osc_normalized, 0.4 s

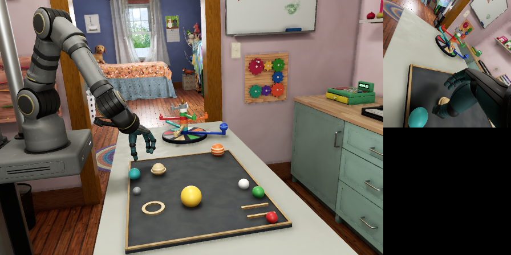R 378 -143 78, 1 3 -100, 68 73 3, 48, tips 12 9 104, 17 69 106, 3 70 105. Base. Camera 403 -1028 421, 14 95 -29, 99 -17 -5

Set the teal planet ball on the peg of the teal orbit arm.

[-0.074, -0.062, -0.073, -0.018, -0.002, 0.014, -0.19, 0.000, 0.000, 0.000, 0.000, 0.000, 0.000, 0.000, 0.000, 0.000, 0.000, 0.000, 0.000]
